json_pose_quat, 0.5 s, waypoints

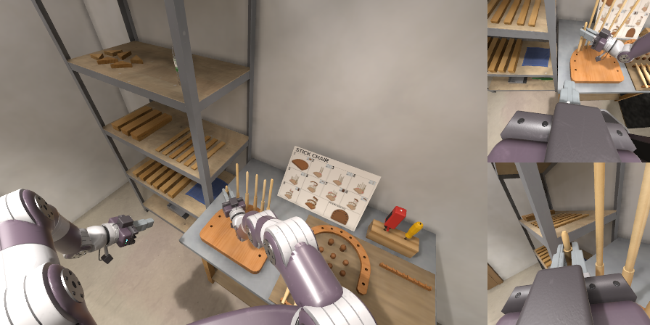R 679 -81 971, 99 17 1, 17 -99 0, 15. L 510 224 1074, 50 -65 -57, -81 -59 -3, 0. Base. Camera 25 -17 1774, 71 -16 -69, -22 -98 0
{"right": {"position": [0.679, -0.081, 0.971], "rotation": [0.061, -0.703, -0.061, -0.706], "gripper": 0.015}, "left": {"position": [0.510, 0.224, 1.074], "rotation": [0.197, 0.787, -0.409, 0.418], "gripper": 0.000}, "base": [0.000, 0.000, 0.000]}

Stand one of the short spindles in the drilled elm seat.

{"right": {"position": [0.680, -0.080, 0.950], "gripper": 0.000}, "left": {"position": [0.511, 0.224, 1.074], "rotation": [0.196, 0.787, -0.409, 0.418]}}
